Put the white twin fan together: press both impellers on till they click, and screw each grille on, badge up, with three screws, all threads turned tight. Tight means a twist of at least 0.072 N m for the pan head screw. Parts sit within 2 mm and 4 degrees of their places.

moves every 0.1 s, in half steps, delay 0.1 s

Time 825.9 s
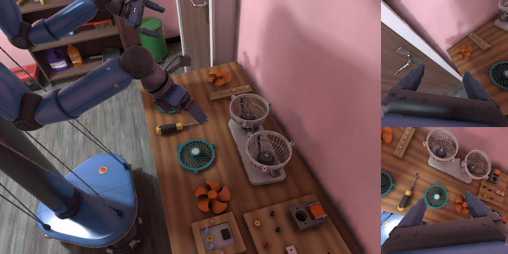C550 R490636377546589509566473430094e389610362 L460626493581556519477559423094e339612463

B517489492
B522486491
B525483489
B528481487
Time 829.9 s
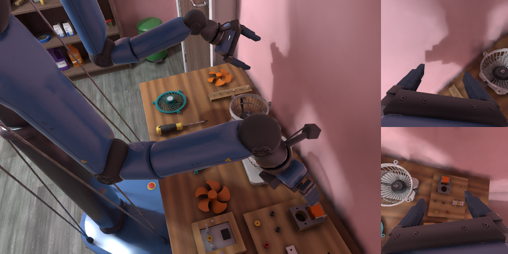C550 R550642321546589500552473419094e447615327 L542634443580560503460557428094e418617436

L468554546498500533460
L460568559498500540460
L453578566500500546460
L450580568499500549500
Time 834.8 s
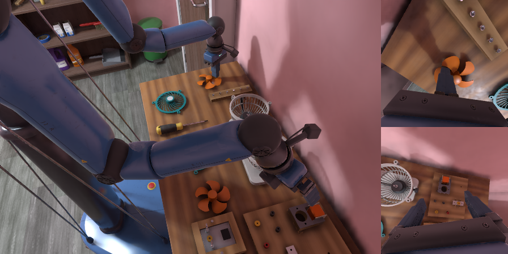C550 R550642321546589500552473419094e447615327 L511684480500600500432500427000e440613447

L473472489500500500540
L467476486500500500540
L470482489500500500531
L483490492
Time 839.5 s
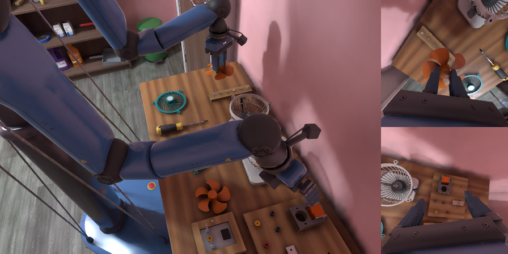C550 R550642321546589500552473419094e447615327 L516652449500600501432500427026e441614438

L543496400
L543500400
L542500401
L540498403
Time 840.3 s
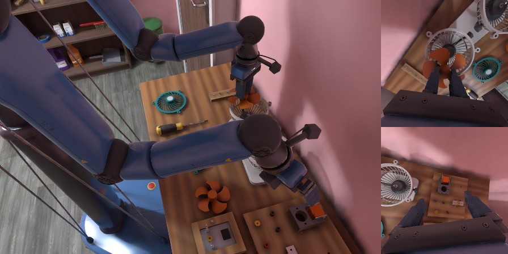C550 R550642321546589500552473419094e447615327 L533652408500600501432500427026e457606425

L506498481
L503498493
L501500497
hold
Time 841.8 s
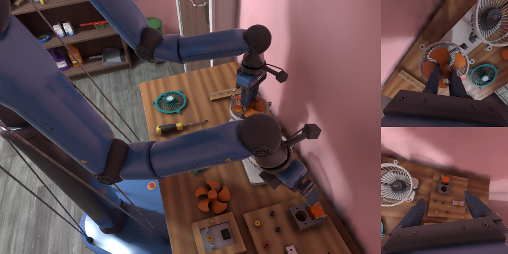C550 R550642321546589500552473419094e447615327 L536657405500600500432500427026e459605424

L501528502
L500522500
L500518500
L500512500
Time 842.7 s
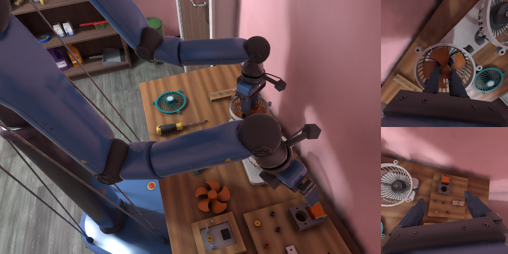C550 R550642321546589500552473419094e447615327 L536663405500600500432500427026e459605425

L498508501
L500512500
L500516500
L500520500
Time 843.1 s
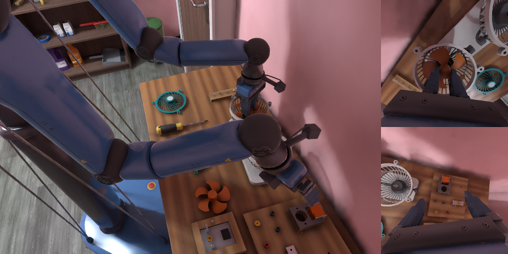C550 R550642321546589500552473419094e447615327 L536665405500600500432500427026e459605424

L498528501
L498532501
L498536501
hold
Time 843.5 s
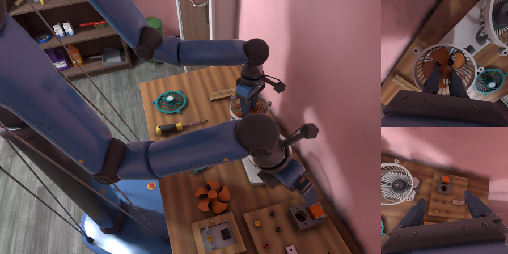C550 R549641321547588500552473419094e447615327 L536665405500600500432500427026e459605424

hold
L498530501
L498524501
L498516501
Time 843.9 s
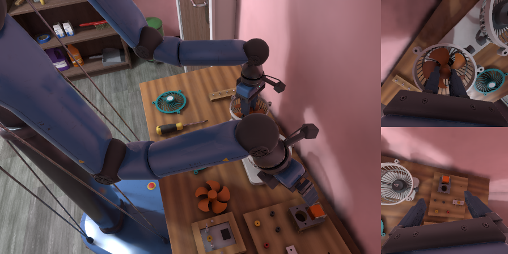C550 R549642321547588500552473419094e447615327 L536665405500600500432500427026e459605424

L498506501
L500500500
L500494500
hold
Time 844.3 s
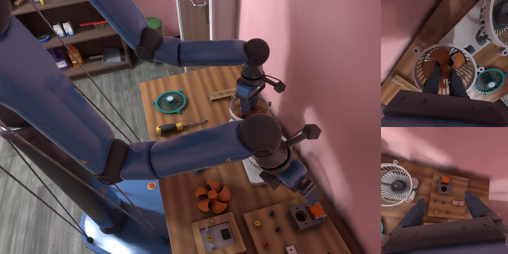C550 R550642321546589500552473419094e447615327 L536665405500600500432500427026e458606425

hold
hold
L494494499
L489494498
L482496495
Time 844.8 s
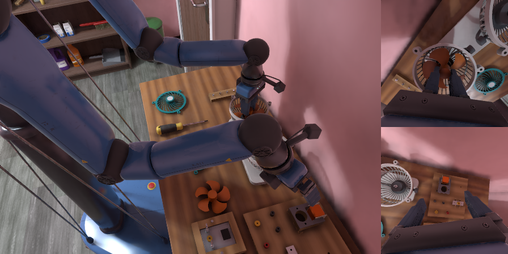C550 R550642321546589500552473419094e447615327 L535665405500600501432500426026e458606425

L477496494
L473496492
L472496490
L472496487
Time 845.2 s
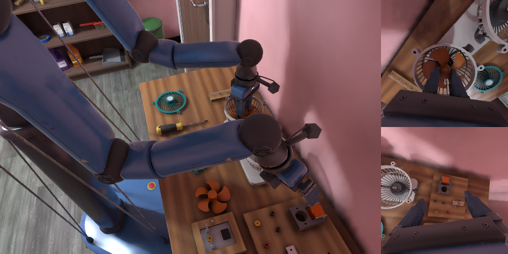C550 R550642321546589500552473419094e447615327 L530664404500600501433501426026e453608425

L475498488
L483496492
L487496495
hold
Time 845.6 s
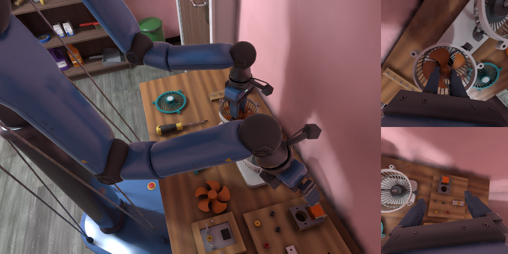C550 R550642321546589500552473419094e447615327 L526664402500600501433501426026e450610425

hold
hold
L501500497
L499504498497502499521
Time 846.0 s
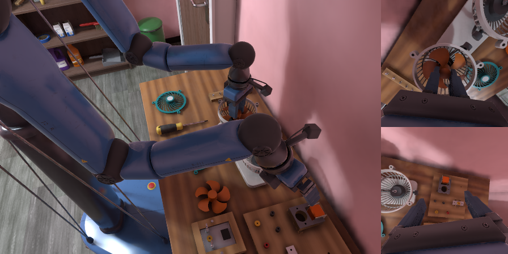C550 R550642321546589500552473419094e447615327 L526665402500600500432500427026e449610425

hold
L499502498500500500500
hold
hold
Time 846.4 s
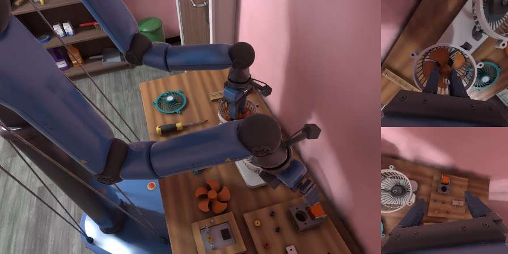C550 R550642321546589500552473419094e447615327 L526665402500600500432500427042e449610425

hold
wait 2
R498500501 L499500503
R497502502498498501500 L500496507
R486510505498496504500 L500486514501500494500
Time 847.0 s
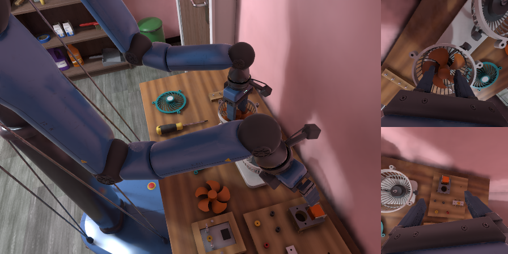C550 R550642321546589500552473419094e447615327 L526665402500600500432500427047e449610425

R474518508497494507500 L497474521502500489500
R457528515495488511500 L496458537503498483500
R441540520492482517460 L497446553506498477500
R428552525492478520460 L495446571507498468500
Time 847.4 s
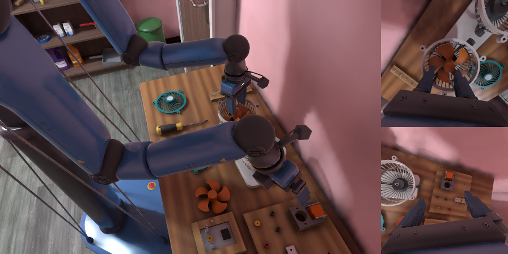C550 R543647323540592501560474424094e442616328 L526657409510599502433508426047e442613429

R419558531491476523460 L495452585510498462500
R415560531492474524500 L495464600510496454500
R412560531492472524467 L494476608510496450500
R412562531494472526500 L492486612511496449500
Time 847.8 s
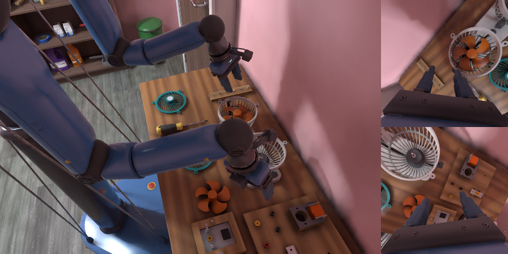C550 R525660330523597500577482439058e431617328 L525648428540591509441533426047e422617435

R417560530495474525500 L492494612511496449500
R428552525497476521500 L492498602511498452500
R437544521500480517500 L494498587508498458500
R452532515500486514500 L495500564506498469500
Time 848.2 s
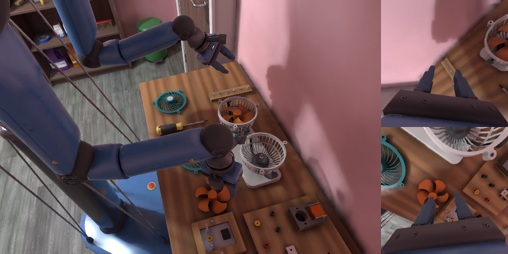C550 R507673336506600500589494455047e423617328 L523647451570570515459557429047e402616434

R471522510500490510500 L496500544505498479500
R485512506501494504500 L498500526504498488500
R492504503501498502500 L501502512501498494500
R498500501
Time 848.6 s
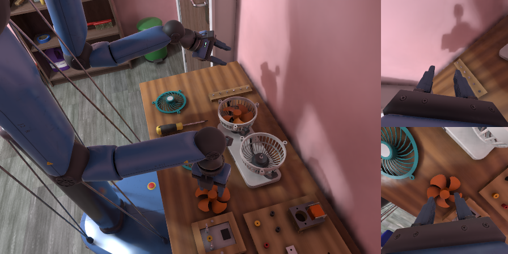C550 R501677338500600500592500462047e422617328 L522646460578559518468564430047e398616432

R500500500
hold
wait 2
R502508499
R502518499
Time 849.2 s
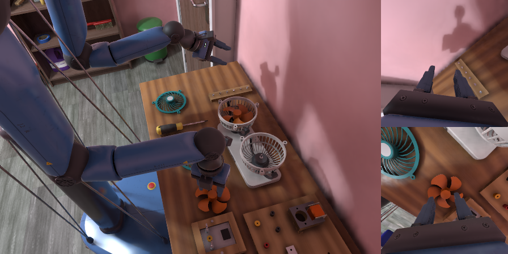C550 R501677338500600500592500461047e422617328 L522647460579559518468564430047e398616432

R503530498
R503536498
R502528499
R500516500
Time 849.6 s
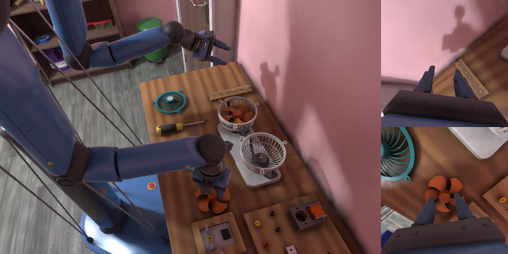C550 R502684338500600500592500461047e423617328 L522647460579559518468564430047e398616432

R500506500
R500502500
hold
R500500500500500500460
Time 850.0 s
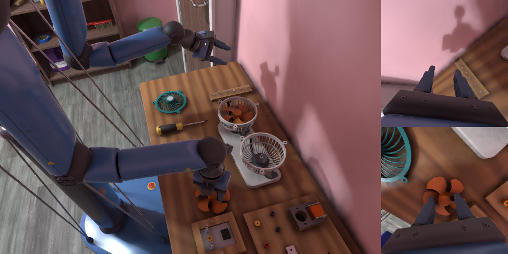C550 R502686338500600500592500461047e423617328 L522647460579559518468564430047e398616432

R500500500500500500460
R500500500500500500460
hold
R498498501
R498498501500500500464
hold
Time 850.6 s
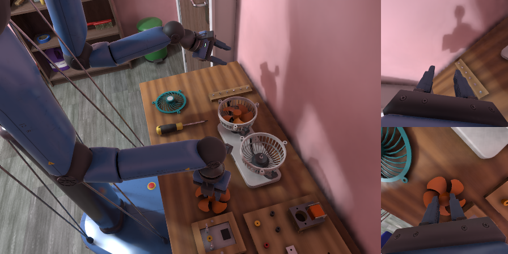C550 R502686338500600500592500461026e423617328 L522647460579559518468564430047e398616432

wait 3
R500498500
R500494500
R503482501
R504466502
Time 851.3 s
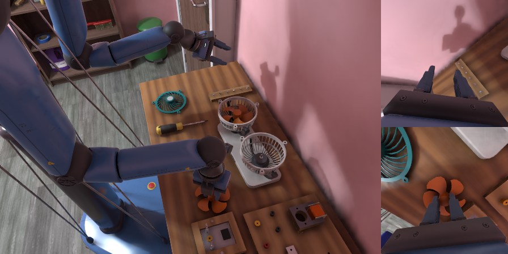C550 R502684338500600500592500461026e423617328 L522647460579559518468564430047e398616432

R508444504
R512428507
R516412509
R520404511
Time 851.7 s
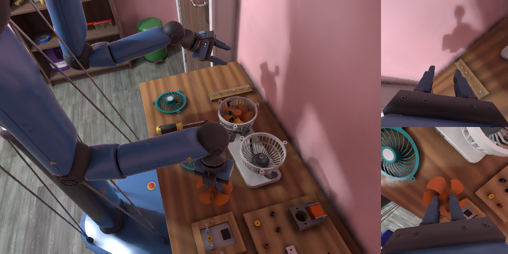C550 R504668339501600500592500461026e425617328 L522647460579559518468564430047e398616432

R528412517
R543424524
R560446534500500500500
R574466541501500497500
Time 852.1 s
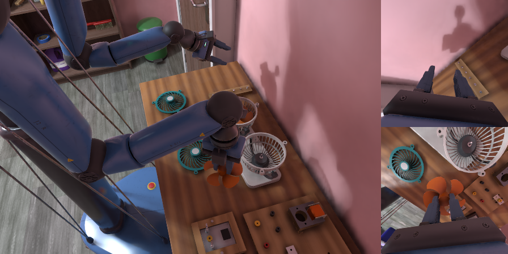C550 R513652345500600500592500461026e438617330 L522647460579559518468564430047e398616432

R583484548500500500500
R588496551
R580504547
R567508539500500500500
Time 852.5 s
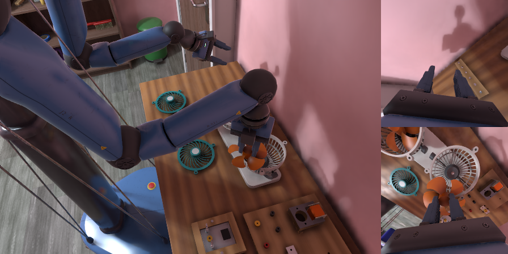C550 R532650355500600500592500461026e457612336 L522647460579559518468564430047e398616432

R551510528
R532508519
R517506510
R507502503
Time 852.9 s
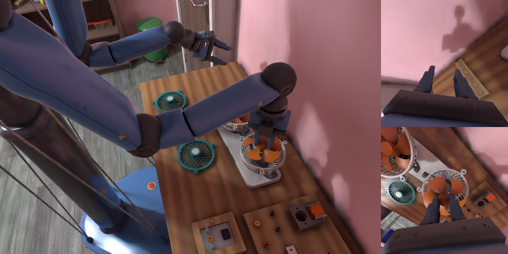C550 R540652360499600500592500461026e465609339 L522647460579559518468564430047e398616432

hold
R500500500
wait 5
R497500499
hold
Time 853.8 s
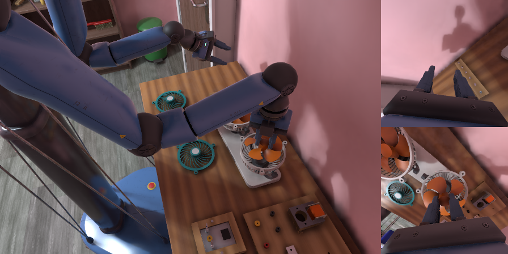C550 R540652360500600500592500461026e465609339 L522647460579559518468564430047e398616432

hold
R500498500
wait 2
R500504500
R500512500
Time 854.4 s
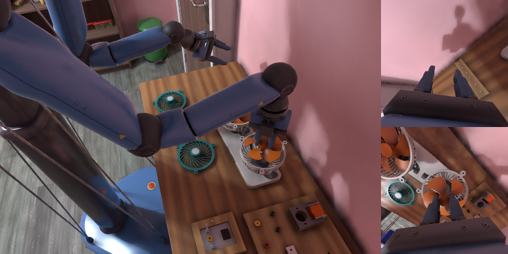C550 R540653360500600500592500461026e465609339 L522647460579559518468564430047e398616432

R500522500
R500528500
R500526500502500499500
R500524500
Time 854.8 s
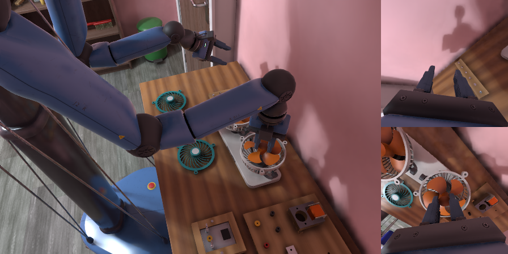C550 R540658360500600500592500461026e464609339 L522647460579559518468564430047e398616432

R500520500
R500516500
R500510500
R500506500
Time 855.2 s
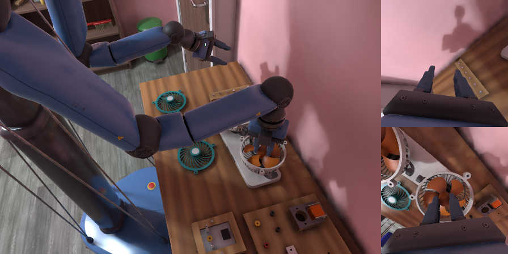C550 R540662360500600500592500461026e464609338 L522647460579559518468564430047e398616432

R500502500
hold
hold
R500504500
R500508500
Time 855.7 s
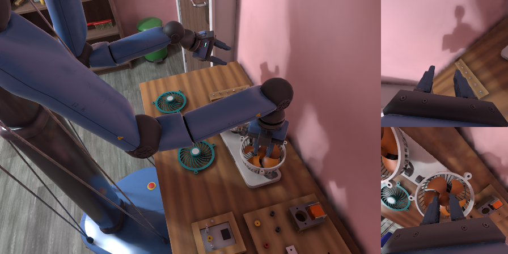C550 R540663360500600500592500461026e463609338 L522647460579559518468564430047e398616432

R500512500
R500516500
R500518500
R500526500 L500500500
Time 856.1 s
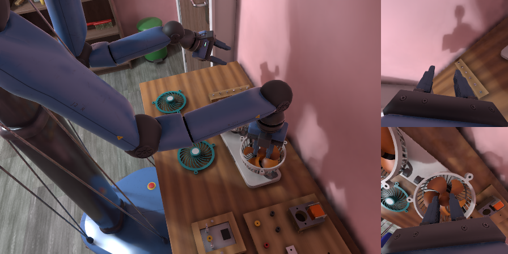C550 R540664360500600500592500461026e464609338 L522646460579559518468564430047e398616432

R499530498
R497534499
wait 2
R498528501
R498522501
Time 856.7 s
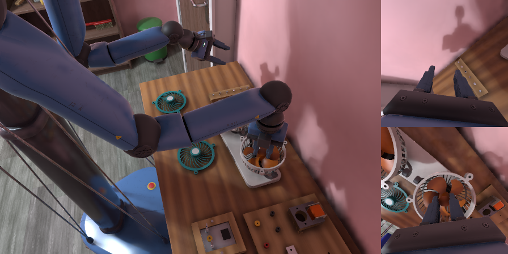C550 R540664360501600500592499461026e464609338 L521646460579559518469564430047e398616432

R498512501
R498502501
R498496501
R498492501
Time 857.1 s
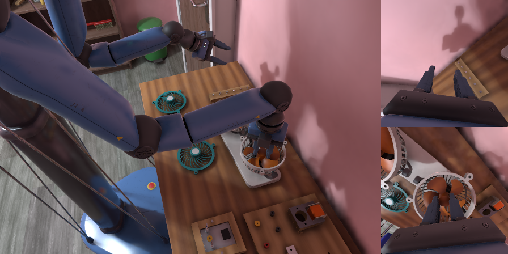C550 R540664360500600500592500461026e463610338 L522647460579559518468564430047e398616432

hold
hold
hold
R500494500
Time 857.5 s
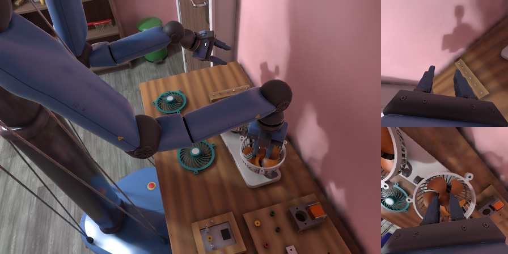C550 R540664360500600500592500461026e463609338 L522646460579559518468564430047e398616432

hold
R500498500
R499502498501500502521
hold
hold
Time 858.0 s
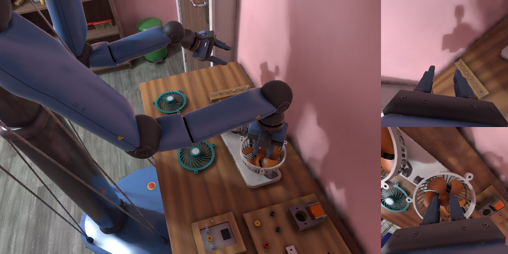C550 R540664360500600501592500461026e463609338 L522646460579559518468564430047e398616432

hold
hold
hold
hold
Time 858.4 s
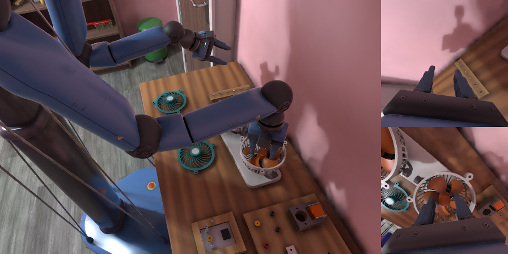C550 R540664360500600501592500461047e464609338 L522647460579559518468564430047e398616432

hold
R499498503500500500512
R498496504
R491486508503498501500
R486476515506496501500
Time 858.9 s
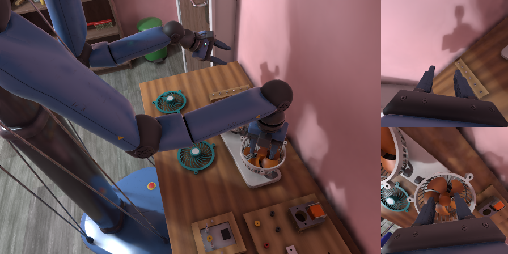C550 R540663361500600501592501462049e463609338 L522647460579559518468564430047e398616432

R475464524508494502500
R464456536511492502500
R453454549516490502500
R442458561521488503500
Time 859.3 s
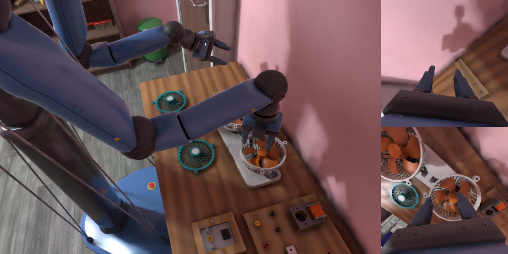C550 R534655367499600508594504467059e459611339 L522647460579559518468564430047e398616432

R435470571524486503500
R427482578527486504500
R423492582528484503500
R424498583530484501500
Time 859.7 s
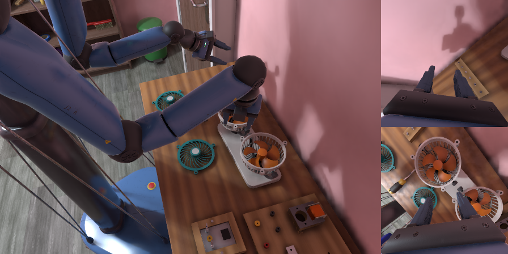C550 R519649383495596526597511478059e449614338 L522647460579559518468564430047e398616432

R424504583532484500500
R424512583530486499500
R424522581528486498500
R427530578529486497500
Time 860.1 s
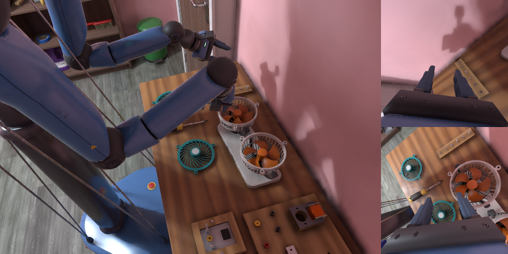C550 R502651402492589546599513493059e438616335 L522646460579559518468564430047e398616432

R429538577529486497500
R430544574529488497500
R431548573529490497500
R431548573528490495500
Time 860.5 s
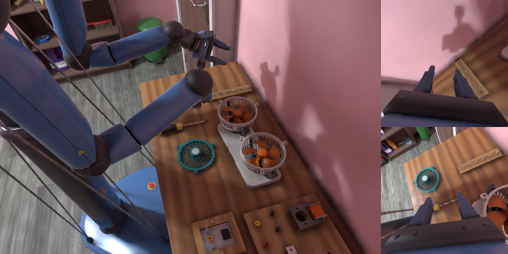C550 R486659418488577562599511505059e430617331 L522646460579559518468564430047e398616432

R433548572527490494500
R435546568527490494500
R442540561523492494500
R451534553521494495500
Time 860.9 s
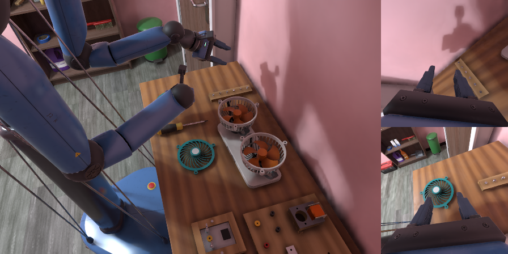C550 R471669434485564575599505515059e429617330 L522646460579559518468564430047e398616432

R464526539517496496500
R476520526511498498500
R487510513506498498500
R495504506
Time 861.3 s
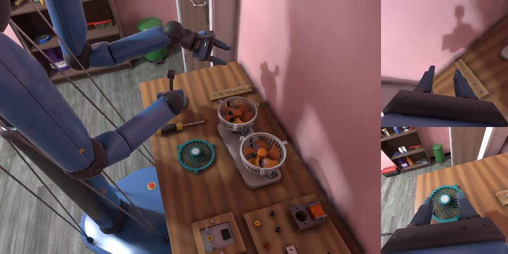C550 R464674442485556581598501518059e429617331 L522647460579559518468564430047e398616432

hold
hold
hold
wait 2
R499508503
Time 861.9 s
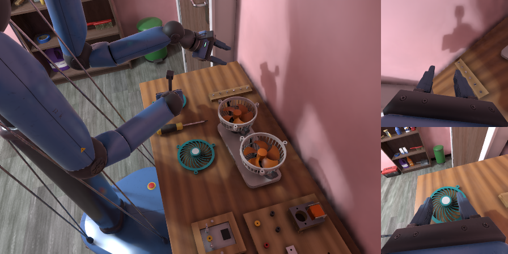C550 R463674442485556582598500519059e429617331 L522647460579559518468564430047e398616432

R498514508
R496522515
R496530519
R498530518
